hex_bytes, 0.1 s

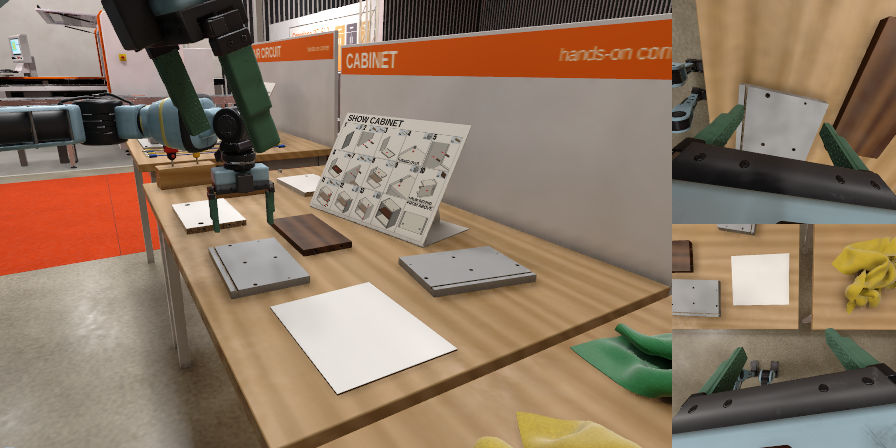R -94 44 376, 26 94 22, 65 0 -76, 110. L -197 307 882, 1 100 1, 90 -1 43, 106. Base. Camera 1139, 0 33 94, 100 -1 0

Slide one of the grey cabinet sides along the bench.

8008008008008008000007F17FE8A2800800800095800800800
